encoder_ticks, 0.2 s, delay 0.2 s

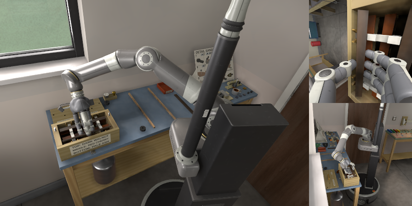R joints -52 63 28 61 -29 104 15, 194 583 100, -58 -23 -78, 72 31 -62, 18, tips 0 -22 176, 30 19 178, 0 19 178, -30 19 178. Torso joints 820. Base. Camera -500 416 866, 75 -17 -63, -13 -99 11
1461,2763,2367,2746,1717,3228,2217,18,0,-22,176,30,19,178,0,19,178,-30,19,178,820,0,0,2048

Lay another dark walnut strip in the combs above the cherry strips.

1456,2726,2359,2801,1730,3143,2267,3,0,-14,173,30,14,176,0,15,176,-30,15,176,820,0,0,2048
